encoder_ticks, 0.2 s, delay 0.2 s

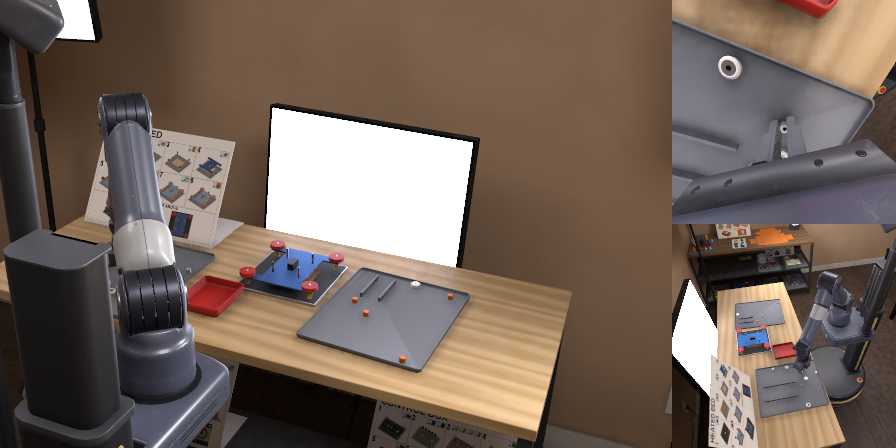R joints -42 50 88 0 43 96, 406 308 18, 0 -1 -100, -81 -59 1, 11. Torso joints 499. Base. Camera -966 -744 976, 85 33 -42, 37 -93 3
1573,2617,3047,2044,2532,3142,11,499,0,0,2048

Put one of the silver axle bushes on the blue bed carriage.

1587,2546,3042,2051,2606,3111,0,499,0,0,2048
